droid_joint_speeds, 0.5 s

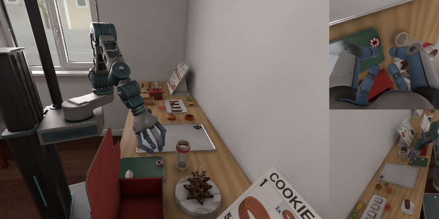R joints -36 113 25 116 -14 14 4, 371 -332 99, 32 -34 -88, 19 -89 41, 36, tips 0 -28 158, 28 0 158, 0 27 157, -28 0 157. Torso joints 574. Base. Camera 190 -887 540, 33 85 -42, 94 -35 2

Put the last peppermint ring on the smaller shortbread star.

[0.20, -0.42, 0.30, -0.43, 0.28, 0.61, 0.14, 0.77, 0.000, 0.000, 0.000, 0.000, 0.000, 0.000, 0.000, 0.000, 0.000, 0.000, 0.000, 0.000, -0.001, 0.000, 0.000, 0.000]
